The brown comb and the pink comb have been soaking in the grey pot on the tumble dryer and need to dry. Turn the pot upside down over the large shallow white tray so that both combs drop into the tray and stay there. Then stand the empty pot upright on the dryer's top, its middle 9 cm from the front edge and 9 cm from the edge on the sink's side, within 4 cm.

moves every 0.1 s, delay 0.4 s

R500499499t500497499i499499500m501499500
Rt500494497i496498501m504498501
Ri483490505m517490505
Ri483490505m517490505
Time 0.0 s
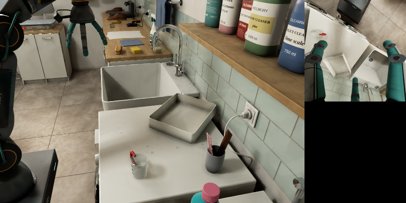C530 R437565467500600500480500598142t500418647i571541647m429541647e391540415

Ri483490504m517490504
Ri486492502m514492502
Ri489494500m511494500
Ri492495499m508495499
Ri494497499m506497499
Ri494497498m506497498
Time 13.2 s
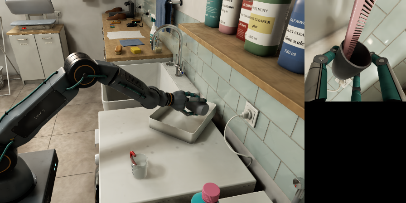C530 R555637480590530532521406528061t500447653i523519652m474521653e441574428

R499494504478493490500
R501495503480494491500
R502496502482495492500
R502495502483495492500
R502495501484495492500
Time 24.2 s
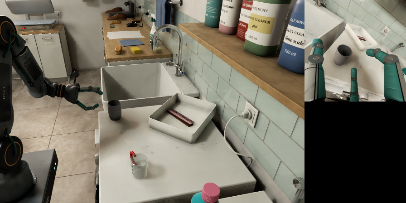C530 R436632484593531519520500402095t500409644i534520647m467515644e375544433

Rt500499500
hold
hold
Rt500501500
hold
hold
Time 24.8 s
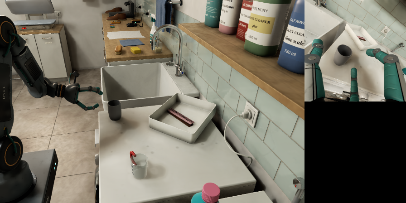C530 R436632484593531519520500402095t500409643i534520647m467515644e375544433

hold
Rt500499500
hold
hold
hold
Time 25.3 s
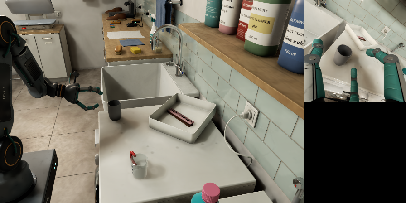C530 R436632484593531519520500402095t500410643i534520647m467515644e375544433

Rt500501500
hold
hold
hold
Rt500499500
hold
hold
hold
Rt500501500
hold
hold
hold
Rt500499500
hold
hold
hold
Rt500501500
hold
hold
hold
Rt500499500
hold
hold
hold
Rt500501500
hold
hold
hold
Rt500499500
hold
hold
Rt500501500
hold
hold
hold
Rt500499500
hold
hold
hold
Rt500501500
hold
hold
hold
Rt500499500
hold
hold
hold
Rt500501500
hold
hold
hold
Rt500499500
hold
hold
hold
Rt500501500
hold
hold
hold
Rt500499500
hold
hold
Rt500501500
hold
hold
hold
Rt500499500
hold
hold
hold
Rt500501500
hold
hold
hold
Rt500499500
hold
hold
hold
Rt500501500
hold
hold
hold
Rt500499500
hold
hold
hold
Rt500501500
hold
hold
hold
Rt500499500
hold
hold
Rt500501500
hold
hold
hold
Rt500499500
hold
hold
hold
Rt500501500
hold
hold
hold
Rt500499500
hold
hold
hold
Rt500501500
hold
hold
hold
Rt500499500
hold
hold
hold
Rt500501500
hold
hold
hold
Rt500499500
hold
hold
Rt500501500
hold
hold
hold
Rt500499500
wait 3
Rt500501500
done
